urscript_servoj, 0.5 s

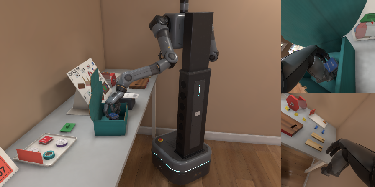R joints -10 25 -34 139 14 -78 4, 390 -78 152, 0 1 -100, 76 64 0, 50, tips 17 14 124, 27 80 125, 6 80 124, -13 40 67. L joints -46 6 69 85 25 -47 22, -228 703 45, -12 0 -99, 19 -98 -2, 44, tips 17 -17 123, 26 -78 125, 6 -77 124, -14 -43 56. Torso joints 728. Base. Camera -1315 1121 622, 82 -45 -36, -49 -87 -2
servoj([-0.1688, 0.4343, -0.6014, 2.4248, 0.2512, -1.3684, 0.0623]) # right
rq_move(121) # right
set_thumb([0.017, 0.014, 0.124]) # right
set_index([0.027, 0.080, 0.125]) # right
set_middle([0.006, 0.080, 0.124]) # right
set_ring([-0.013, 0.040, 0.067]) # right
servoj([-0.8033, 0.1099, 1.1989, 1.4892, 0.4340, -0.8173, 0.3899]) # left
rq_move(138) # left
set_thumb([0.017, -0.017, 0.123]) # left
set_index([0.026, -0.078, 0.125]) # left
set_middle([0.006, -0.077, 0.124]) # left
set_ring([-0.014, -0.043, 0.056]) # left
set_torso([0.728])
set_base([0.000, 0.000, 0.0000])

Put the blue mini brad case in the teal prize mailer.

set_thumb([0.017, 0.013, 0.124]) # right
set_middle([0.006, 0.081, 0.124]) # right
servoj([-0.8023, 0.1099, 1.1989, 1.4867, 0.4316, -0.8135, 0.3900]) # left
rq_move(115) # left
set_thumb([0.017, -0.011, 0.123]) # left
set_index([0.027, -0.084, 0.125]) # left
set_middle([0.006, -0.083, 0.124]) # left
set_ring([-0.014, -0.042, 0.057]) # left
set_base([0.000, 0.000, -0.0002])
